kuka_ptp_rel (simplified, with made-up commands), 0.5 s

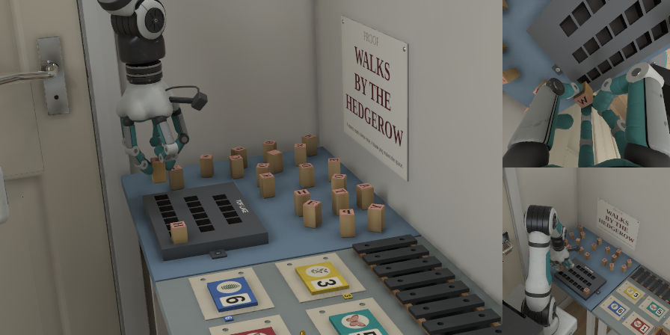R joints -29 22 125 1 34 -144, 432 207 84, 0 1 -100, -99 14 0, 16, tips 0 -23 147, 26 -9 108, 7 10 146, -7 10 147, -26 -8 108. Torso joints 670. Camera 107 -1126 559, 33 88 -34, 93 -37 -6

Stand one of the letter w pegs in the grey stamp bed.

PTP_REL {A1 -0.50, A2 0.41, A3 0.73, A4 -0.86, A5 -2.15, A6 0.87}
GRIP(0.9)
